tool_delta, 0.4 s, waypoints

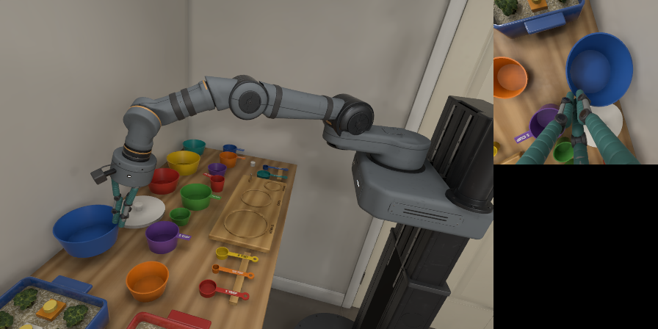R -292 503 615, -27 96 -4, -95 -28 -14, 7. Base. Camera 608, 4 45 89, 100 -9 0

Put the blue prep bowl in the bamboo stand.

R459381420500501500493 B500500500
